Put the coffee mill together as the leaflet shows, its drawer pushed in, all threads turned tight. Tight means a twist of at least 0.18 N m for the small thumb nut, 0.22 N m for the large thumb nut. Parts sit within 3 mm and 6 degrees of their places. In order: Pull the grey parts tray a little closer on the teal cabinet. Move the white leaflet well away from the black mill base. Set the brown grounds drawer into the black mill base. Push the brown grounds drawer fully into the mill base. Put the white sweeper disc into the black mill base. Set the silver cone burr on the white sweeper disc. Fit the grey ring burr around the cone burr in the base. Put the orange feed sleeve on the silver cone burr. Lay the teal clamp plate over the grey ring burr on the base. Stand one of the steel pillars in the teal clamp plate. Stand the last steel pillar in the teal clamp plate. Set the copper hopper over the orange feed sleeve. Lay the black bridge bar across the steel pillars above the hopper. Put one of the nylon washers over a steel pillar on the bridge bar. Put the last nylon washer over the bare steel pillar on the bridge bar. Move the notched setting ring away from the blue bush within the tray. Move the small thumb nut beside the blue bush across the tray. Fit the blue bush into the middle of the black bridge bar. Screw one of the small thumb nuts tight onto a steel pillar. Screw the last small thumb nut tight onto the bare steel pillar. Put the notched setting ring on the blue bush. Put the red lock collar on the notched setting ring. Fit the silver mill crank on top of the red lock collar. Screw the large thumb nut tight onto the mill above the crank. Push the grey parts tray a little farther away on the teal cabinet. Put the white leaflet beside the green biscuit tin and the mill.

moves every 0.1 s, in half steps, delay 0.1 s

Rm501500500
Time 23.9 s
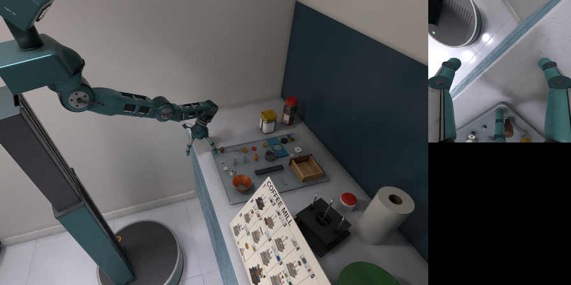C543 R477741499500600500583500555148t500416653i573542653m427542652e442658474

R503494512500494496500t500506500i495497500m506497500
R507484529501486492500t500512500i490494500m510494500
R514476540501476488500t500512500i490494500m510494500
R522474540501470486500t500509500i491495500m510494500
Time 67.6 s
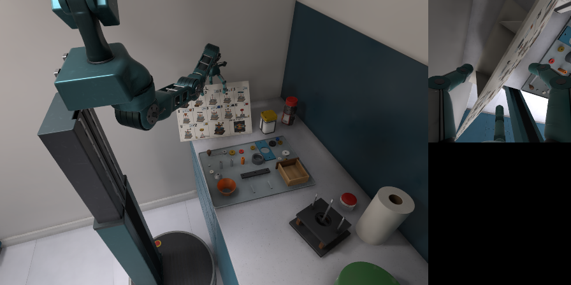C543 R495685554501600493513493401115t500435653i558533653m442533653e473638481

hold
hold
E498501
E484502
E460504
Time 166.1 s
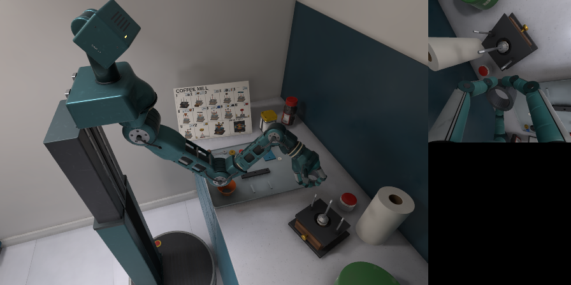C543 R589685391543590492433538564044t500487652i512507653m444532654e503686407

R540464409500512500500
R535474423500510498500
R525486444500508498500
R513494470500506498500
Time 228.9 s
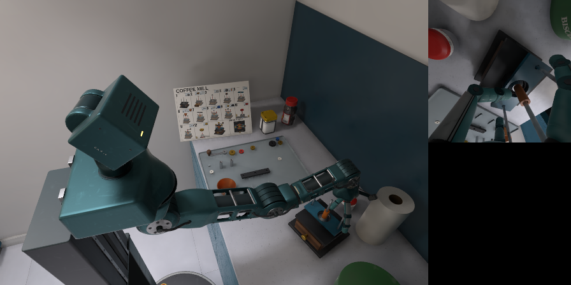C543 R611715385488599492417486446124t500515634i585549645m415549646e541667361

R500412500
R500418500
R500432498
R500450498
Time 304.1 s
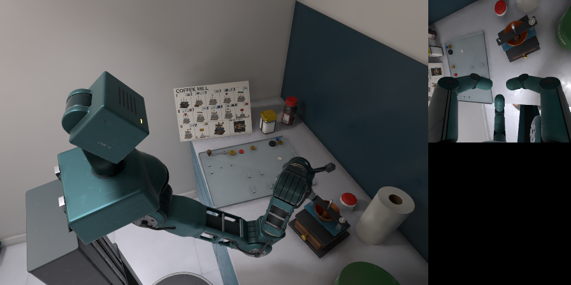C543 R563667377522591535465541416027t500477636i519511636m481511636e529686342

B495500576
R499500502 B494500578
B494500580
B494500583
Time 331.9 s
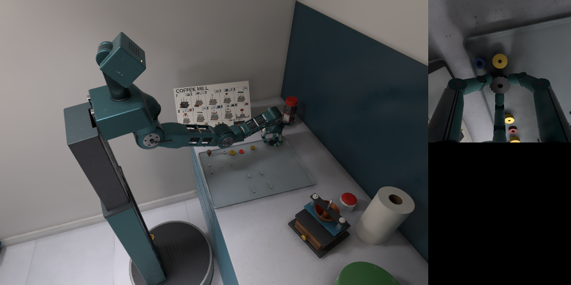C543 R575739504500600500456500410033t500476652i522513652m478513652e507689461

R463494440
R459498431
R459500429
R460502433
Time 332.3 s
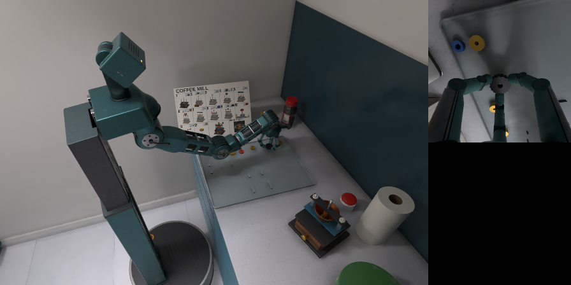C543 R568737493500600501456501410033t500476652i522513652m478513652e502702454

R467510447
R478520464
R490522481
R497520495
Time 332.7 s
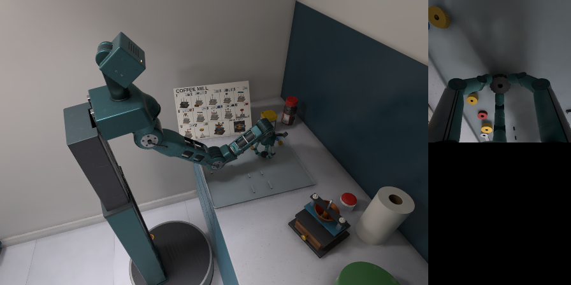C543 R561739481500600501456501410033t500476652i522513652m478513652e496711447

R500514500
hold
hold
hold
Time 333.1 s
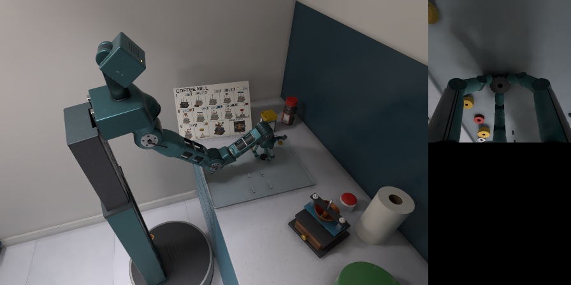C543 R560742480500600500456500410033t500476652i522513652m478513652e495712447

hold
hold
R502502500
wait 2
Rt500507497i490494496m510495496
Rt500502499i497498499m503498499
Rt500499500i501500500m499500500
Rt500499500i501501500m499501500
Rt500498500i502501500m498501500
Rt500498500i502501500m498501500
Rt500493500i505503500m495503500
Rt500490500i508505500m492505500
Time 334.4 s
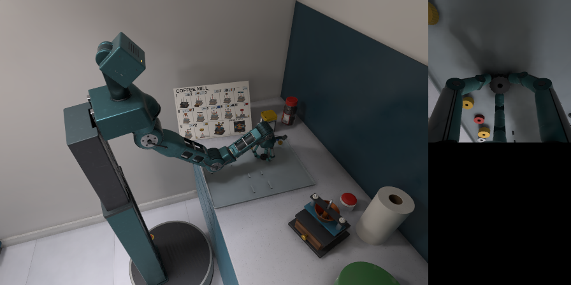C543 R560742480500600500456500410038t500473652i524514652m476514652e495712447

Rt500490501i509505501m491505501
Rt500492501i508505501m492504501
Rm494503501
Rt500501500i499500500m501499500
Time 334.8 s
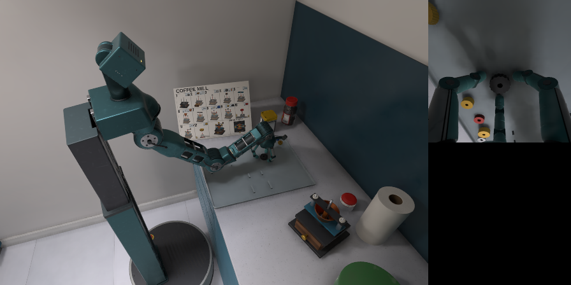C543 R560742480500600500456500410058t500462653i532519652m468518652e495712447

Rt500507498i492495498m508495498
Rt500512497i486492496m514492496
R500500500t500512497i486492496m514492496
R500484500t500497502i504502502m495503502
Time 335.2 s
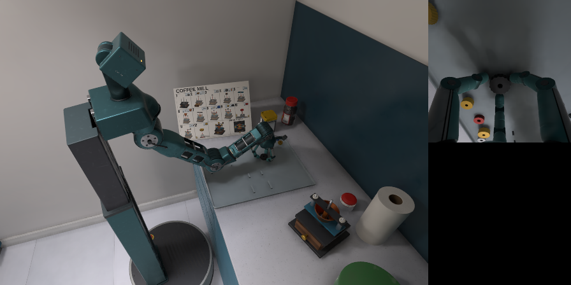C543 R560742480500600500456500410039t500470650i524514650m477514650e495712447

R500468500t500492502i509505503
R500464500t500491502i510506503m489506503
R500470502t500497500i504503501m496502501
R500482502
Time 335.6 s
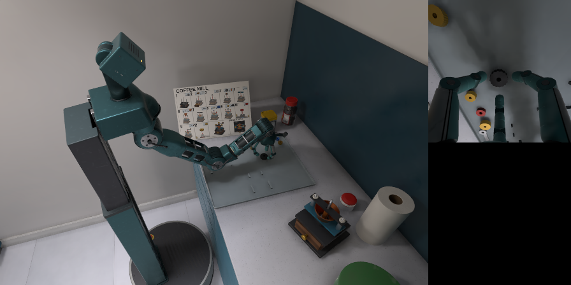C543 R560736480500600500456500410055t500464652i531518652m469518653e497710447

Rt500501500
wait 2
Rt500490501i497498501m504498501
hold
Rt500491500i496498500m504498500
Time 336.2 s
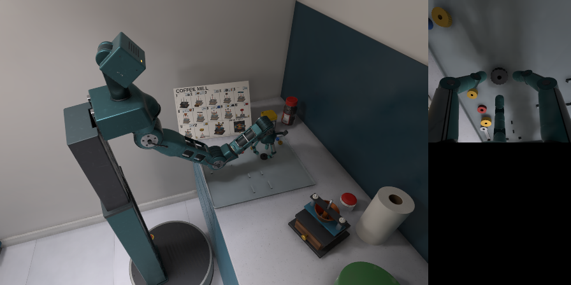C543 R560735480500600500456500410055t500463653i531518653m469518653e498709448

Rt500492500i495497500m505497500
Rt500493499i495497499m505497499
Ri495497499m505497499
hold
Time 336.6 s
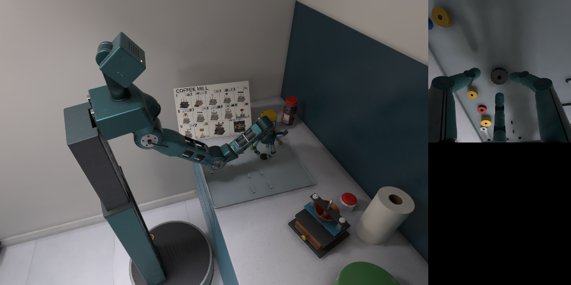C543 R560735480500600500456500410055t500450653i525515653m475514653e498709448

Ri498499500
hold
hold
R518488519500512500500
R536480537500522500500
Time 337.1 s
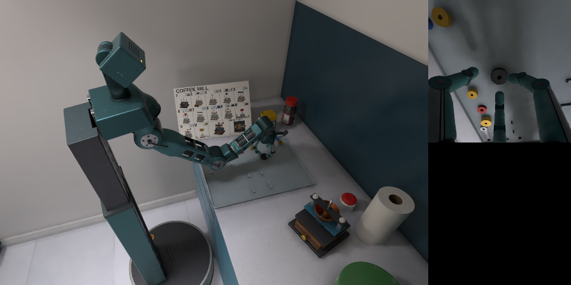C543 R560735480500600500456500410052t500448652i522513652m478513652e498709448

R549482553500530500500
R556490558502534499500
R559498561500536498500
R558508559500534498500
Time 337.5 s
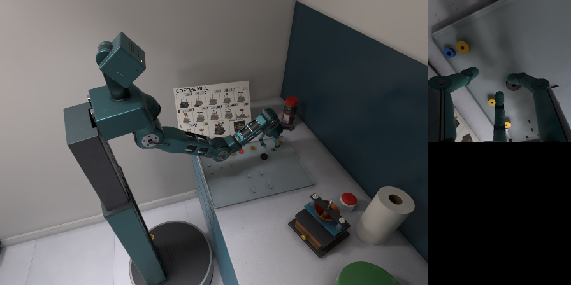C543 R570731491499600501438500421052t500448652i522513652m478513652e503700455

R547520546500528498500
R531526532500520498500
R516518518500510498500
R506508508500504498500
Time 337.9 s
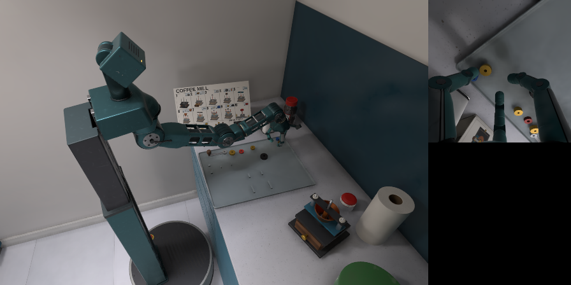C543 R580735501499600500423499436052t500448652i522513652m478513652e508687462

hold
hold
hold
R502504499
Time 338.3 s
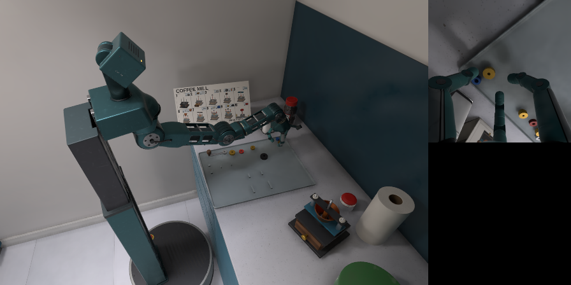C543 R581736502500600500422500437052t500448652i522513652m478513652e508686463

R503510497499500498500
R503522497
R500530500
R500522500
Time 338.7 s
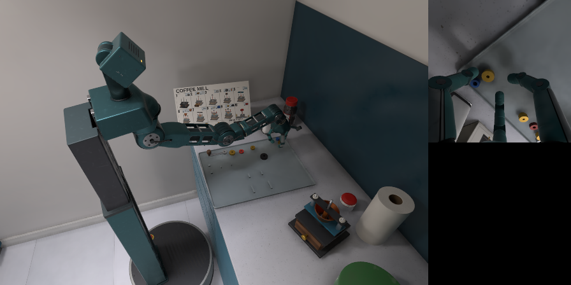C543 R582738501501600500422500437052t500448652i522513652m478513652e508687462

hold
hold
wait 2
Rt500511500
Rt500515501
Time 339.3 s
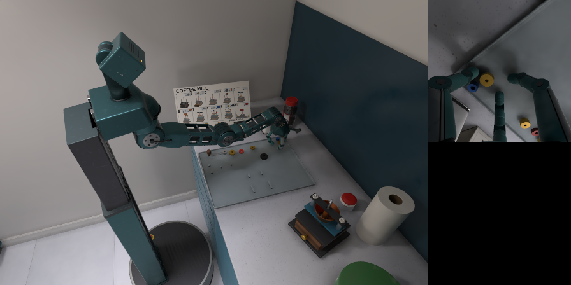C543 R582741501501600500422500437052t500448652i522513652m478513652e508687462

Rt500515501
Rt500514501
Rt500515499
Rt500512499
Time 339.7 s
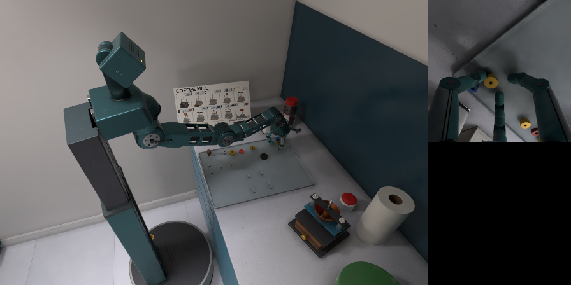C543 R582741501501600500422500437041t500465653i522513652m478513652e508687462

hold
hold
hold
R500484500
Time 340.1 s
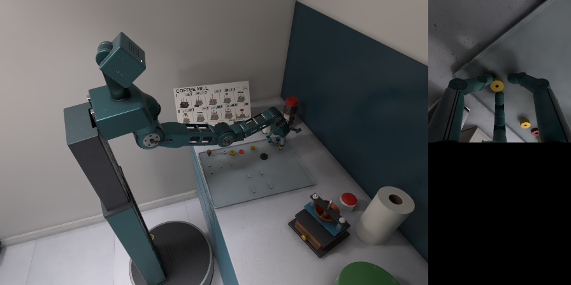C543 R582741501501600500422500437033t500476652i522513652m478513652e508687462

R500468500
R500464500
R498472500
R500484500
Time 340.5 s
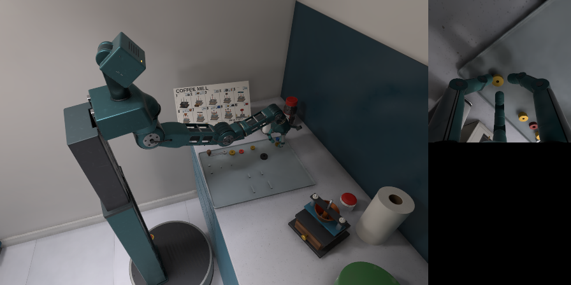C543 R582736501501600500422500437033t500476652i522513652m478513652e508686462

hold
hold
hold
hold
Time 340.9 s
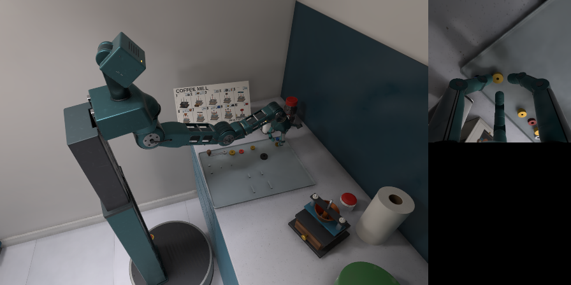C543 R582734501501600500422500437033t500476652i522513652m478513652e508686462

R500496500499490498500t500499500i499500500
R500494502495478495500
R501492502493468494500
R501492502491464494500
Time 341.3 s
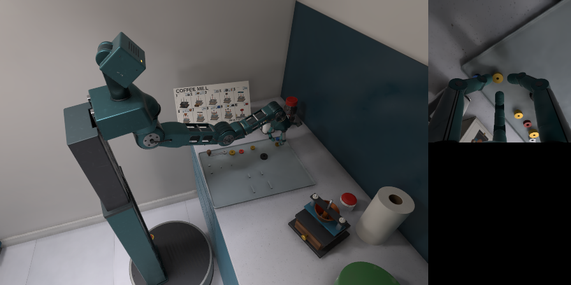C543 R582733501503600498429501429033t500476652i522513652m478513652e508686462

R502492500491464494500
R500492502492464492500
R500490500492464492500
R502492500493464494500
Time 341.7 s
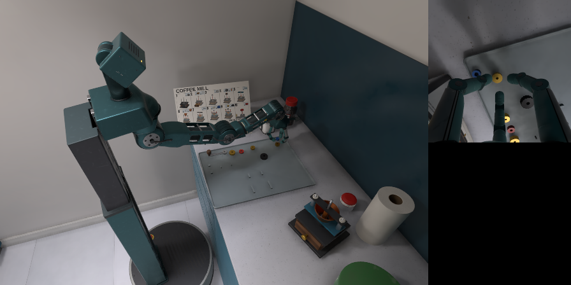C543 R582731501511599493452499413033t500475652i522512652m478513652e509685463

R502492500493464494500
R501490502491464494500
R501490502492464492500
R500490502492464492500
